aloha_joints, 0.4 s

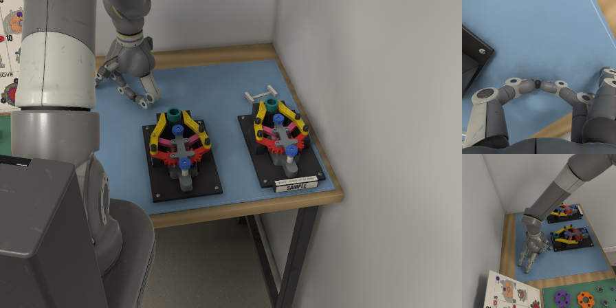R joints -11 43 -5 98 -4 45 -71, 631 76 818, 1 2 -100, 49 87 3, 8, tips 0 -19 157, 30 116 164, 0 12 160, -30 112 167. Torso joints 735. Base. Camera -345 -258 1658, 70 6 -71, 14 -99 5
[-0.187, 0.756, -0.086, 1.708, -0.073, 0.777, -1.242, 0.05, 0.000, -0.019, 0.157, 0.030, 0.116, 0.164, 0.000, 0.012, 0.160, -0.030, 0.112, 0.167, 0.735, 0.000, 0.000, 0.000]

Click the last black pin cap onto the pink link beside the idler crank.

[-0.188, 0.733, -0.088, 1.707, -0.086, 0.807, -1.247, 0.00, 0.000, -0.015, 0.156, 0.030, 0.103, 0.173, 0.000, 0.006, 0.157, -0.030, 0.104, 0.172, 0.735, 0.000, 0.000, 0.000]
